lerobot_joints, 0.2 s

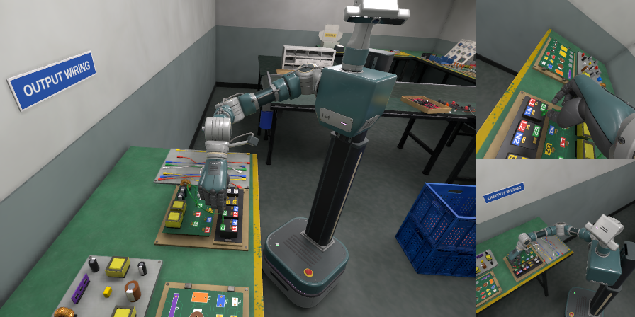R joints 64 27 -60 86 66 -64 9, 622 25 913, -4 13 -99, 74 67 6, 4, tips 15 33 124, 15 61 125, 6 43 74, -10 41 66, -22 39 60. Torso joints 654. Base. Camera 942 457 1425, -55 -64 -54, -78 62 5
{"j1.pos": 64.5, "j2.pos": 27.2, "j3.pos": -60.4, "j4.pos": 86.0, "j5.pos": 66.4, "j6.pos": -63.6, "j7.pos": 9.4, "grip.pos": 4, "thumb_x.pos": 14.9, "thumb_y.pos": 32.8, "thumb_z.pos": 124.1, "index_x.pos": 15.5, "index_y.pos": 60.8, "index_z.pos": 125.1, "middle_x.pos": 6.3, "middle_y.pos": 43.3, "middle_z.pos": 74.1, "ring_x.pos": -10.3, "ring_y.pos": 40.5, "ring_z.pos": 66.0, "little_x.pos": -21.6, "little_y.pos": 38.8, "little_z.pos": 59.6, "t1.pos": 653.9, "forward.pos": 0.0, "left.pos": 0.0, "turn_left.pos": 0.0}

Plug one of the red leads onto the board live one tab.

{"j1.pos": 64.8, "j2.pos": 27.0, "j3.pos": -60.3, "j4.pos": 85.8, "j5.pos": 66.5, "j6.pos": -63.8, "j7.pos": 9.4, "grip.pos": 5, "thumb_x.pos": 14.9, "thumb_y.pos": 32.0, "thumb_z.pos": 124.3, "index_x.pos": 15.4, "index_y.pos": 61.6, "index_z.pos": 125.5, "middle_x.pos": 6.3, "middle_y.pos": 43.4, "middle_z.pos": 74.3, "ring_x.pos": -10.3, "ring_y.pos": 40.7, "ring_z.pos": 66.5, "little_x.pos": -20.9, "little_y.pos": 39.7, "little_z.pos": 58.7, "t1.pos": 653.8, "forward.pos": 0.0, "left.pos": 0.1, "turn_left.pos": 0.0}
